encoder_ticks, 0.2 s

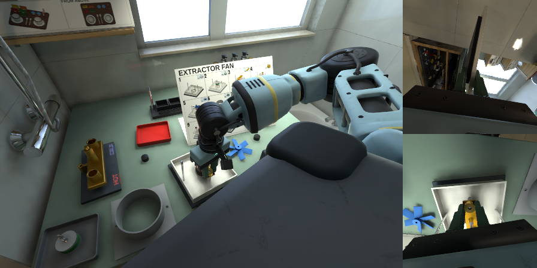R joints 106 63 -115 126 -100 72 64, 346 -289 67, 0 0 -100, 0 100 0, 23. L joints 45 86 -124 109 -115 -79 -110, 211 387 24, 87 -50 0, 0 1 100, 16. Torso joints 506. Base. Head -39 43. Camera 93 -52 556, 57 -46 -69, -63 -78 0
3254,2764,738,3478,911,2871,2775,23,2561,3023,638,3291,738,1149,799,16,506,0,0,2048,1606,2541

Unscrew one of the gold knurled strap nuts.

3255,2763,734,3479,910,2868,2470,0,2560,3020,637,3288,738,1144,799,0,507,0,0,2048,1606,2541
